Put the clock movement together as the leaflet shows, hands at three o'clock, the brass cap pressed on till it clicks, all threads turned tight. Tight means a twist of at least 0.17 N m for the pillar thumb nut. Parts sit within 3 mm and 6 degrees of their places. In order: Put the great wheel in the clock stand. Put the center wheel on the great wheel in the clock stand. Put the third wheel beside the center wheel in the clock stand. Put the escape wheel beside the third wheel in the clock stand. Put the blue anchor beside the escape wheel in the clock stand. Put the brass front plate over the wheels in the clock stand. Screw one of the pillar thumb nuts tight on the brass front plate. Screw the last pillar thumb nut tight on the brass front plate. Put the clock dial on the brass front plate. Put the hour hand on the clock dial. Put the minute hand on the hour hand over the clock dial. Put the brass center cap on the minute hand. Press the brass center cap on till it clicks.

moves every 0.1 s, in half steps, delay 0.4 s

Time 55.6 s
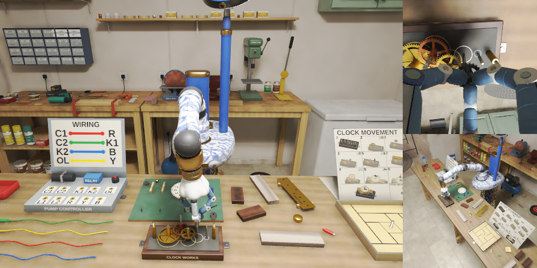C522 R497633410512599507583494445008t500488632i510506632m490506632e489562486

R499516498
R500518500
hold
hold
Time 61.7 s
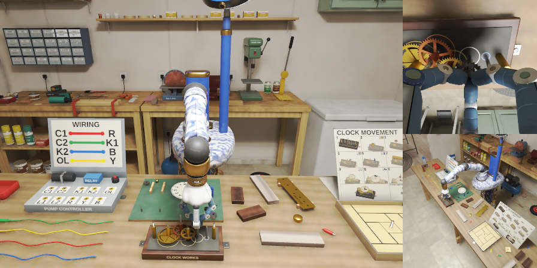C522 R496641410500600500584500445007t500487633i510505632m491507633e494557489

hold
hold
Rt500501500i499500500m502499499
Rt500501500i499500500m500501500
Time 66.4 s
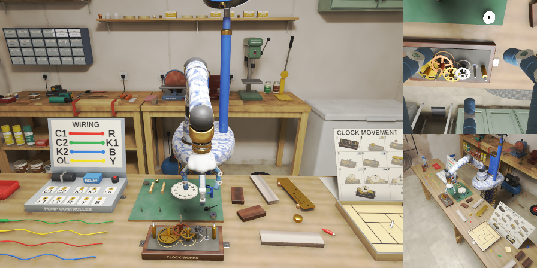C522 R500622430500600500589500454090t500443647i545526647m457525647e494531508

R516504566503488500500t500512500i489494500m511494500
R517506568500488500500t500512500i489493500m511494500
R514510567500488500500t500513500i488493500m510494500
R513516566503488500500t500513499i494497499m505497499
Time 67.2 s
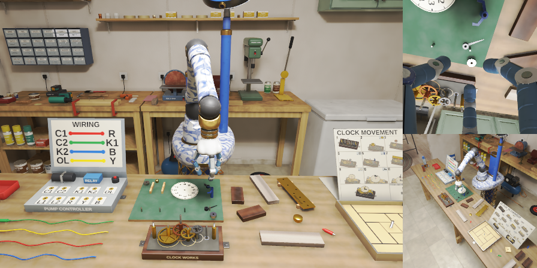C522 R507623458500600499595500470037t500468647i521512647m481511647e495518528

R506542528500494500500t500504500
R505538516502496499500i501501501
R502532509t500504501
R500526503500498500500t500502499i496498498m504498498
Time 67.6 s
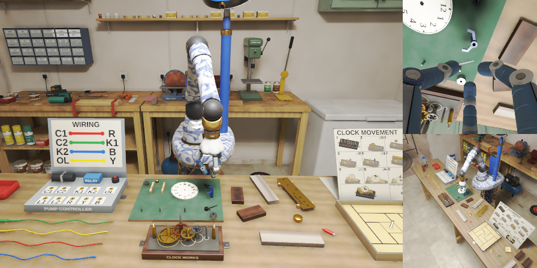C522 R509631470500600500597500477024t500476646i516509646m485509646e496516531

R498518501t500501500i500499500m499501500
R500512500i501500500m499501501
hold
R500502500
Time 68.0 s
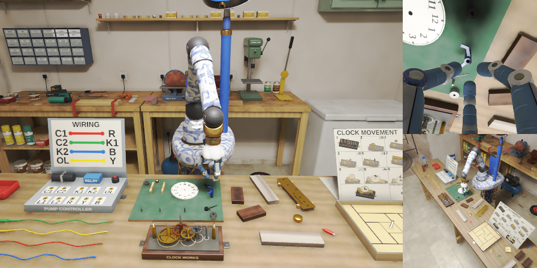C522 R510638473500600500598500479022t500480647i516510647m484509646e496517529

hold
hold
R500510497
R499522496
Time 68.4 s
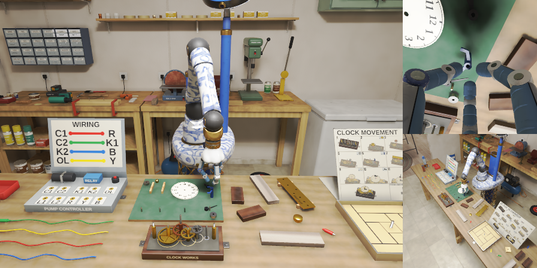C522 R510641473500600500598500480022t500481646i516509646m484509647e496518527

R498530494
R499534496
R500528497500502500500
R500518500e510506487
hold
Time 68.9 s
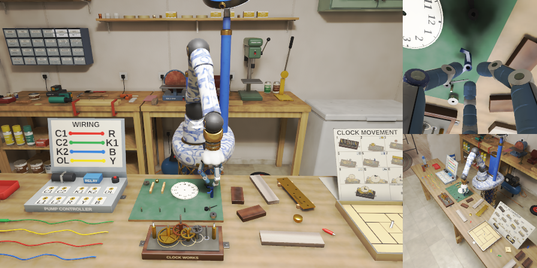C522 R510643473500600500598500480022t500481646i517509646m483510647e497519525

hold
hold
Rt500503500i498499500m503498500
Rt500505500i496498500m505497500
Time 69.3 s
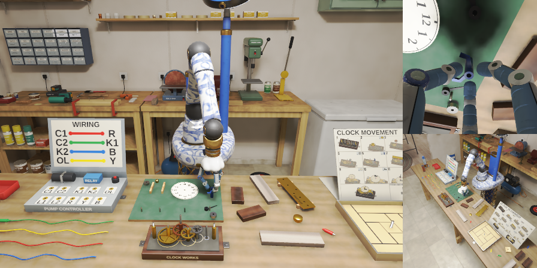C522 R510648472500600500598500479022t500481646i517509646m483510647e498522520

hold
Rt500505500i496498500m505497499
Rt500505500i496498500m505497499
Rt500505500i496498500m505497500
Rt500499500i496498500m500499500
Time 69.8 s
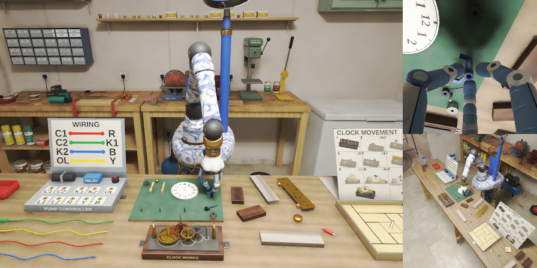C522 R510649472500600500598500479015t500485646i514508646m487508647e498522520

Rt500503498i497498498m504498497
R500500500t500506496i494496496m507495495
Rt500507497m507496496
Ri495497497
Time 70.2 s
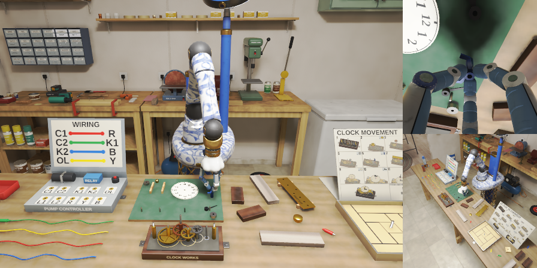C522 R510649472500600500598500479010t500487648i511507647m489507648e498522520

hold
hold
R500494500
R500486500
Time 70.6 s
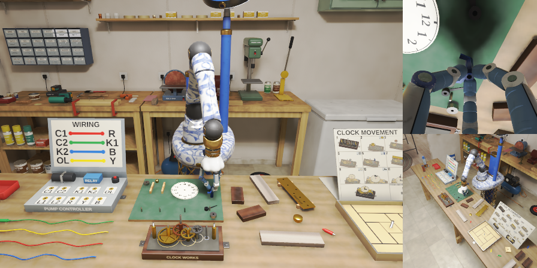C522 R510649472500600500598500479008t500488647i510506646m490506647e498522520

R500472500
R500462500
R500462500
R500470500
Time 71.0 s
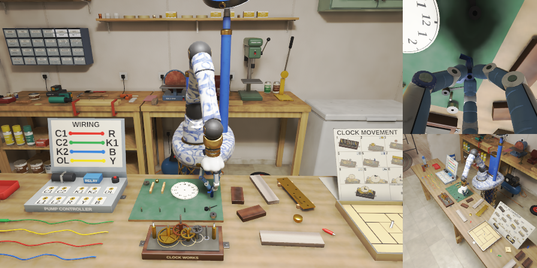C522 R510648472500600500598500479008t500488647i511506646m490507647e498522521

R500482500
hold
hold
hold
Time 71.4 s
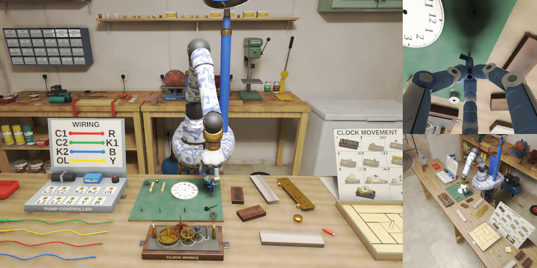C522 R510640472500600500598500479008t500488647i511506646m490507647e497518526

R499484498t500505498m506494497
R498464494
R498438478
R497422457
R493426425
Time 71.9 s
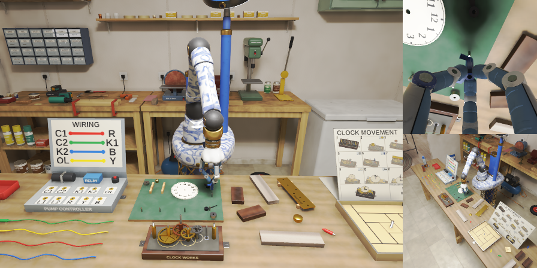C522 R510639472500600500598500479008t500488647i511506646m490507647e497518527

R487442399
R487464381
R487482376500502500500
R486496374
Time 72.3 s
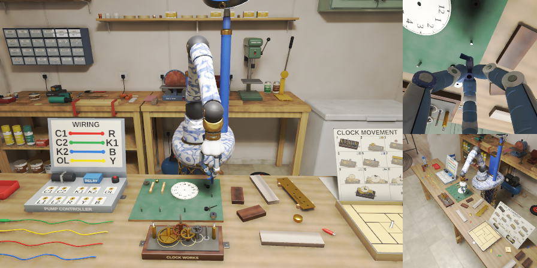C522 R510628467500600500598500479008t500487647i510506646m489506647e496516531

R486504374
R486514374
R488522383498502501500
R491536406
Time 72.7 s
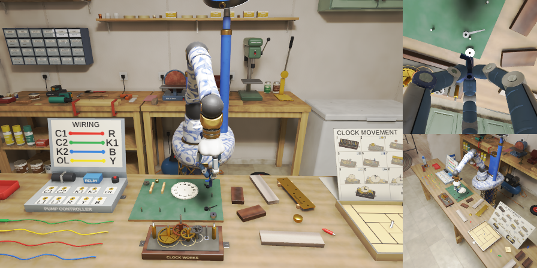C522 R507619441500600501598500478008t500487647i510506646m489506647e495527512

R495546438
R497544470
R497534490
R499518498497500500500
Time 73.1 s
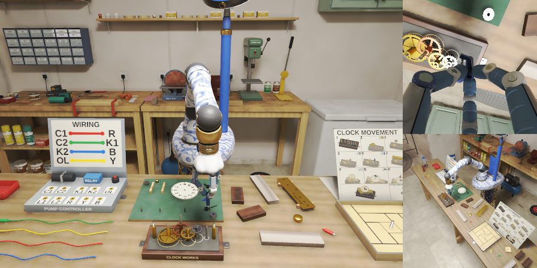C522 R504621419500600502597500478008t500487647i510506646m489506647e496543497

hold
hold
R500502497500498500500
R501504494500496500500
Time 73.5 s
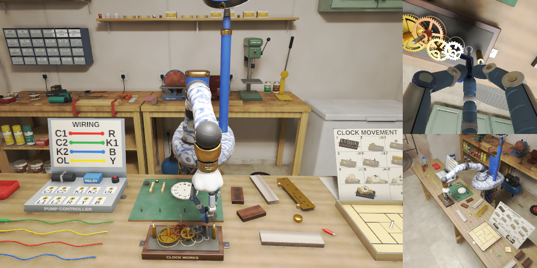C522 R503629411500600501597501477008t500487647i510506646m489506647e496555490

R501504494500496500500i496498498m507495495
hold
hold
hold
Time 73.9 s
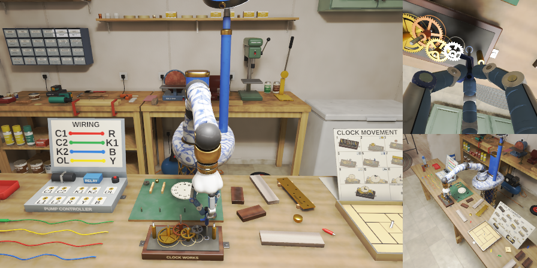C522 R503630410500600500598500478008t500487647i510506646m489506647e496555490

hold
R498498501
R498500501
R498502501500498500500
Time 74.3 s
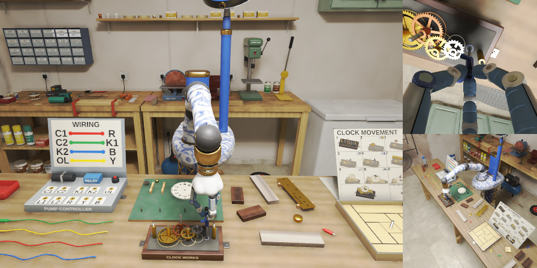C522 R503631409500600500598500480008t500487647i510506646m489506646e496556489

R500506500
R500506500
R500508500
R500506500
R500504500
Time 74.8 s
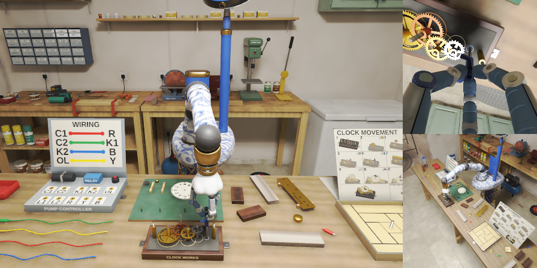C522 R503631410500600500598500480009t500487647i510506646m489506646e496556489

hold
hold
Ri497497498m507495496
R500500500
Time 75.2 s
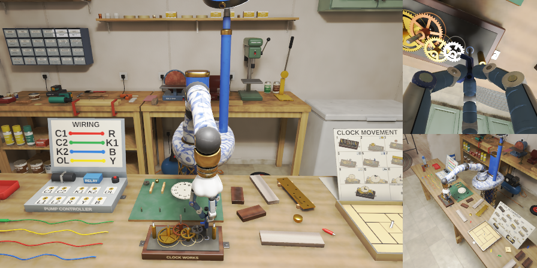C522 R503633410500600501598500481008t500488647i510506646m489506646e496556489

R500510503
R500520503
R498530504
R497534502
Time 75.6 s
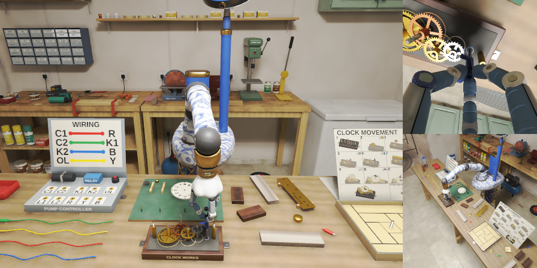C522 R503633410500600501598500481009t500488647i511506646m489506646e496556489

R498534501
R500528500
R500520500
R500510500
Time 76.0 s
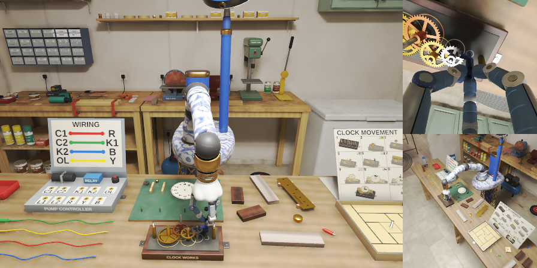C522 R503638410500600500598500480009t500488647i511506646m490506646e496557489

hold
hold
Rt500504498i497498499m505495497
Rt500502499i499499499m502498499
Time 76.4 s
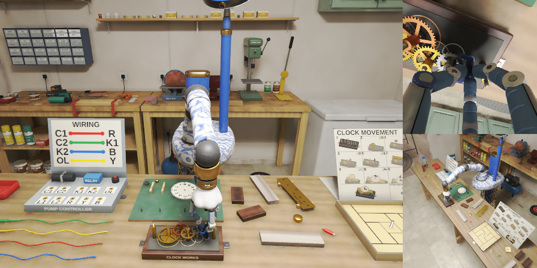C522 R503643410500600501598500480009t500488647i511506646m490506646e496559488

Rt500499500i501500500m499500500
Ri501501500m499501500
Rt500498500i502501500m498501500
Rt500497500i502501500m498501500
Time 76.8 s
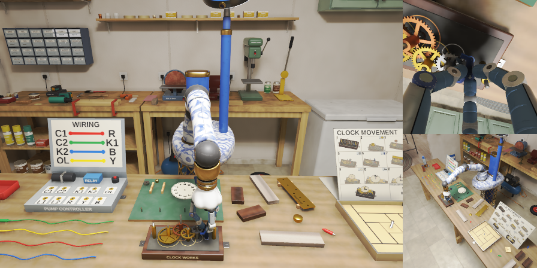C522 R503643410500600500598500480009t500488647i511506646m490506646e496559488

Rt500497500
Rt500497500
hold
hold
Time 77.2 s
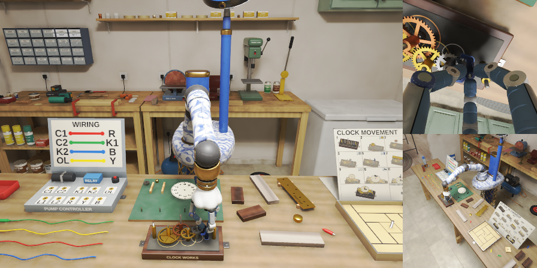C522 R503643410500600500598500480012t500486647i513507646m488508647e496559488

hold
R498492501
R498480501
R500464500t500499501
R500454500
R501460502
R501470502t500501500m499500500
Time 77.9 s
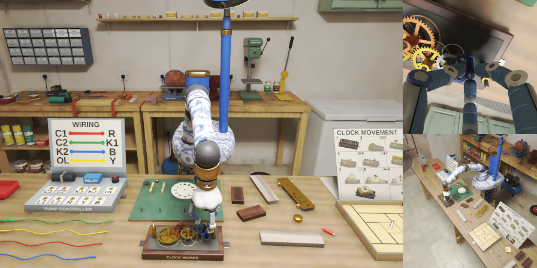C522 R503643410500600501598500481016t500484646i514508647m487508647e496559488

R500482500
hold
hold
hold
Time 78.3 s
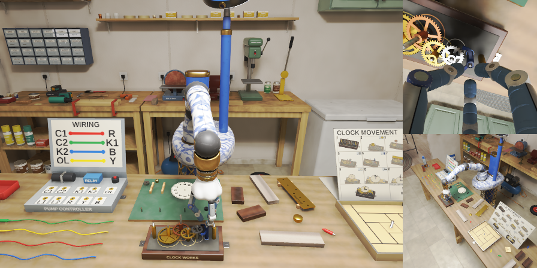C522 R503635410500600500598500480017t500483647i514508647m487508647e495556489

R501484502500502500500t500496500i504503500m496502500
R508468507500506500500t500490500i509505500m492505500
R531462524500516500500t500485500i513508500m487507500
R556466543500530500500t500483499i516509500m485509499
